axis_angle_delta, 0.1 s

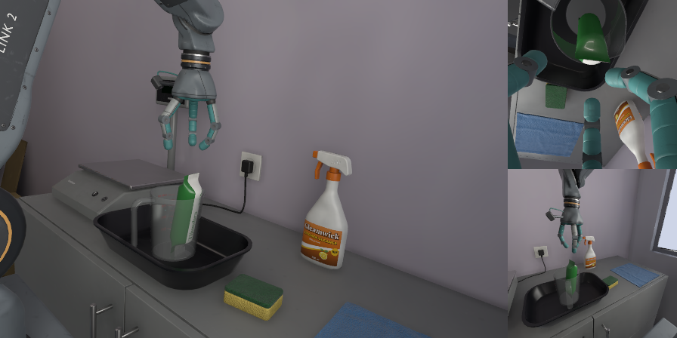R 489 121 1130, 6 4 -100, 99 -15 6, 52, tips 0 -55 147, 19 12 147, -21 12 147. Camera 11 -427 1230, 77 60 -20, 63 -77 10

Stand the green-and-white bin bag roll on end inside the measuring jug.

position: -1.1 -0.3 2.0; rotation: -0.43 0.90 -0.09 0.2; gripper: 5.2; thumb: 0.0 0.1 0.0; index: 0.1 -0.1 0.0; middle: 0.0 0.0 0.0
